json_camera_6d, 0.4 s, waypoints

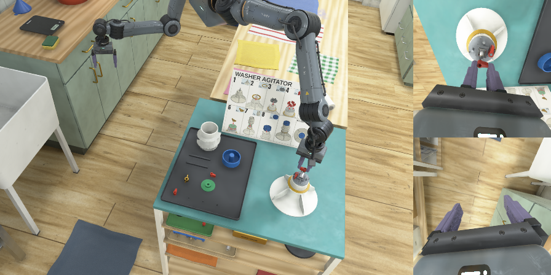R -544 -393 1861, -7 76 65, -99 5 -16, 94. L 380 111 1340, -5 65 76, -88 -38 27, 24. Base. Camera 1238, 4 -66 -75
{"right": {"position": [-0.544, -0.393, 1.861], "rotation": [0.158, 0.649, -0.744, -0.985, 0.053, -0.164], "gripper": 0.094}, "left": {"position": [0.380, 0.111, 1.340], "rotation": [-0.466, 0.655, -0.595, -0.884, -0.380, 0.274], "gripper": 0.024}, "base": [0.000, 0.000, 0.000]}

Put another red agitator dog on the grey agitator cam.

{"right": {"position": [-0.544, -0.393, 1.861], "rotation": [0.158, 0.649, -0.744, -0.985, 0.052, -0.164], "gripper": 0.094}, "left": {"position": [0.380, 0.117, 1.347], "rotation": [-0.473, 0.656, -0.588, -0.880, -0.383, 0.280], "gripper": 0.016}, "base": [0.000, 0.000, 0.000]}
